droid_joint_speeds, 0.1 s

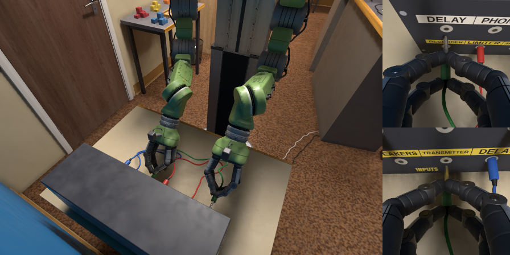R joints -26 4 21 75 141 76 -83, 619 -11 81, 64 0 -77, 1 -100 0, 0, tips 18 -7 146, 18 5 146, -18 9 147, -18 -8 148. L joints 1 -13 41 80 157 81 -114, 618 204 137, 64 0 -77, 0 -100 0, 0, tips 18 5 146, 18 -7 147, -18 -10 146, -18 9 147. Torso joints 801. Base. Camera 877 272 662, -59 -34 -73, -48 88 -2

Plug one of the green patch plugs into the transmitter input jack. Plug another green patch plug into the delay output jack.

[0.03, 0.09, -0.03, -0.09, 0.03, -0.04, 0.00, 1.00, 0.000, 0.000, 0.000, 0.000, 0.000, 0.000, 0.000, 0.000, 0.000, 0.000, 0.000, 0.000, 0.03, 0.09, -0.03, -0.07, 0.10, -0.04, -0.05, 1.00, 0.000, 0.000, 0.000, 0.000, 0.000, 0.000, 0.000, 0.000, 0.000, 0.000, 0.000, 0.000, 0.000, 0.000, 0.000, 0.00]
